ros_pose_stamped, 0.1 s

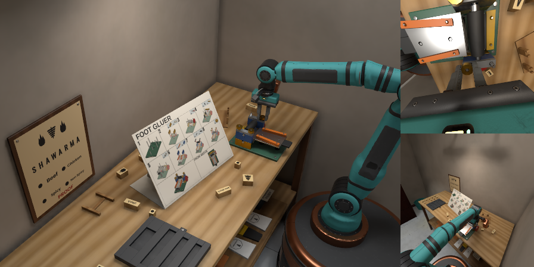R 490 31 108, 0 0 -100, 100 9 0, 24. Base. Camera -43 1501 1110, 41 -70 -58, -86 -51 2
pose: {position: {x: 0.4902, y: 0.0312, z: 0.1084}, orientation: {x: -0.674, y: -0.739, z: -0.001, w: 0.001}}
gripper: {position: 0.0243}
base: {forward: 0.0000, left: 0.0000, turn_left: 0.000}

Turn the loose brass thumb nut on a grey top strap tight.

pose: {position: {x: 0.4902, y: 0.0307, z: 0.1095}, orientation: {x: -0.847, y: -0.532, z: -0.001, w: 0.000}}
gripper: {position: 0.0143}
